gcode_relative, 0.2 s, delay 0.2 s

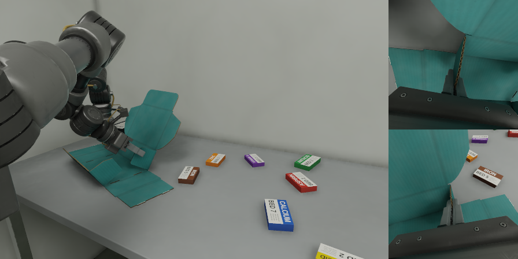R 579 -78 75, 62 -40 -68, -49 -87 7, 2. L 656 149 47, -5 -4 -100, -48 -88 6, 3. Base. Camera -77 -608 403, 86 42 -29, 43 -90 -4

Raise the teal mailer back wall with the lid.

T1 G91 G1 X0.0 Y0.0 Z0.0 A-0.1 B0.1 C-0.1 S42.0
T2 G91 G1 X0.0 Y-0.3 Z-0.7 A-0.3 B-0.8 C0.1 S0.0
